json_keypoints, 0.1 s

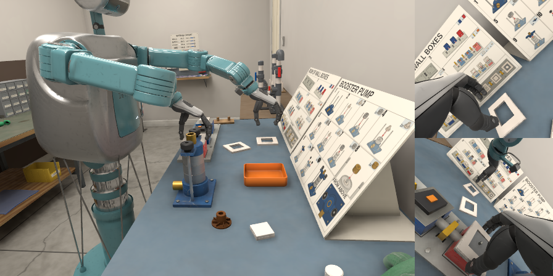R 395 -39 83, 0 -6 -100, 100 0 0, 78, tips 15 0 125, 21 93 125, 4 92 125. L 663 108 86, 1 5 -100, -100 -1 -1, 53, tips 15 -13 124, 21 -81 126, 4 -81 126. Base. Camera 580 -957 382, -14 94 -31, 99 13 -7
{"right": {"points": [394.4, -31.7, 202.9, 345.9, -39.0, 83.0, 443.6, -38.9, 83.2], "thumb": [15.0, -0.3, 124.5], "index": [20.9, 92.6, 125.5], "middle": [4.2, 92.2, 125.4]}, "left": {"points": [661.8, 101.7, 205.9, 626.3, 107.8, 85.7, 699.6, 108.3, 86.4], "thumb": [15.1, -12.6, 124.4], "index": [20.7, -80.9, 125.6], "middle": [3.8, -80.9, 125.6]}, "base": [0.0, 0.0, 0.000]}

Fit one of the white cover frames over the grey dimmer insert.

{"right": {"points": [394.0, -31.4, 197.9, 353.3, -39.1, 77.9, 436.1, -39.0, 78.3], "thumb": [15.4, 7.6, 125.3], "index": [20.8, 87.7, 126.0], "middle": [4.2, 89.9, 125.3]}, "left": {"points": [661.7, 101.5, 205.9, 626.1, 107.6, 85.7, 699.8, 108.2, 86.5], "thumb": [15.2, -12.0, 124.4], "index": [20.7, -81.1, 125.6], "middle": [3.8, -81.0, 125.6]}, "base": [0.2, -0.2, 0.000]}
